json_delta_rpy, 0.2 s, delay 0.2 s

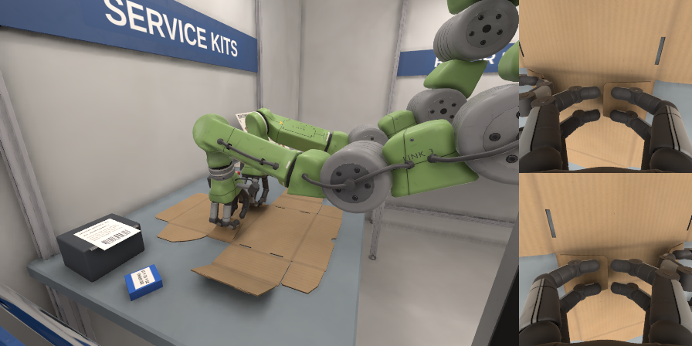R 569 -49 884, 1 25 -97, 2 97 25, 13, tips 19 -14 131, 18 15 131, -18 15 131, -18 -14 130. L 572 56 885, -1 -25 -97, 3 97 -25, 13, tips 18 14 131, 18 -15 131, -18 -15 131, -18 14 131. Base. Camera 266 547 1207, 40 -86 -31, -91 -42 -2

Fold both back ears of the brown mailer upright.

{"right": {"position": {"x": -1.1, "y": -0.4, "z": -4.7}, "ring": {"ring_x": 0.0, "ring_y": -1.4, "ring_z": 0.1}}, "left": {"position": {"x": -1.4, "y": 0.5, "z": -4.9}, "rotation": {"roll": 0.2, "pitch": 0.1, "yaw": 0.0}}}
